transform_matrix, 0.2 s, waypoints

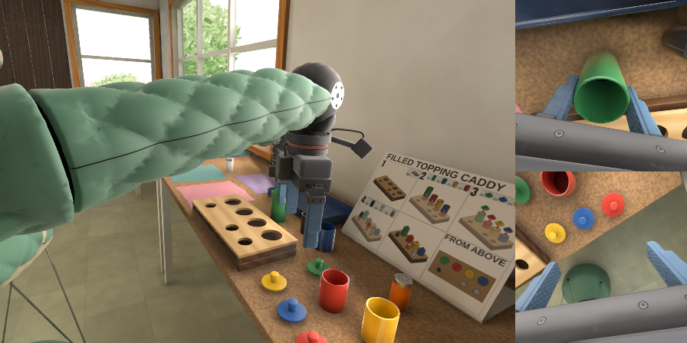R 815 -354 1016, 0 0 -100, 0 -100 0, 110. L 889 129 864, 0 1 -100, 0 -100 -1, 58. Base. Camera 676 -787 1235, 14 95 -29, 99 -13 5
right matrix: 1.000 0.000 -0.002 0.815 0.000 -1.000 0.000 -0.354 -0.002 0.000 -1.000 1.016; gripper: 0.110
left matrix: 1.000 0.001 0.004 0.889 0.001 -1.000 0.006 0.129 0.004 -0.006 -1.000 0.864; gripper: 0.058
base: 0.000 0.000 0.000

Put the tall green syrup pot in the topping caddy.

right matrix: 1.000 0.000 -0.001 0.815 0.000 -1.000 0.000 -0.353 -0.001 0.000 -1.000 1.015
left matrix: 1.000 0.000 -0.001 0.889 0.000 -1.000 0.000 0.129 -0.001 0.000 -1.000 0.894; gripper: 0.048
